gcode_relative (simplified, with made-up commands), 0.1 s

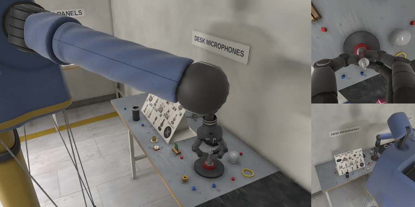R 638 -502 70, 6 -5 -100, 78 -62 8, 14, tips 0 -21 158, 15 16 159, -15 16 160. Base. Camera -54 -1106 797, 49 74 -45, 82 -57 -3

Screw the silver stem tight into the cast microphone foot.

G91 G1 X0.0 Y0.0 Z0.0 A0.0 B0.0 C1.7 S0.0
M100 (thumb) 0.0 -2.0 1.0
M100 (index) 0.0 2.5 1.3
M100 (middle) 0.0 2.6 1.4
